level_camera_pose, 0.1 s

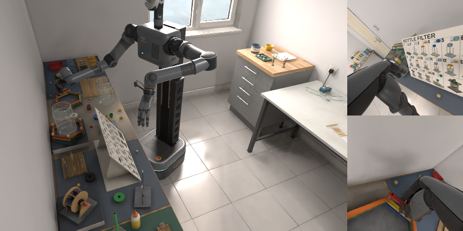R -823 1073 1653, 0 100 1, -81 0 59, 4, tips 17 36 123, 24 57 125, 6 56 125, -14 43 56. L -121 872 1113, 1 100 0, 16 0 99, 96, tips 17 13 122, 29 -106 123, 6 -107 125, -18 -107 121. Base. Camera 1143, 3 61 80, 100 -6 0
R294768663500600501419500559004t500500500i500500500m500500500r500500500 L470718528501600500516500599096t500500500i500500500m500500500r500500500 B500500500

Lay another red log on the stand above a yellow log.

R294770663500600502419499559000t505535482i499480491m500482489
